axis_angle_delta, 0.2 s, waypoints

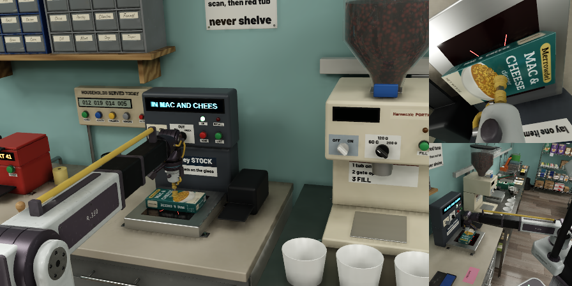R 547 576 975, 0 0 -100, -60 80 0, 0. Camera 81 -844 1646, 38 87 -32, 91 -42 -6

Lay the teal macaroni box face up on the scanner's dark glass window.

position: 0.0 0.0 -0.1; gripper: 4.0
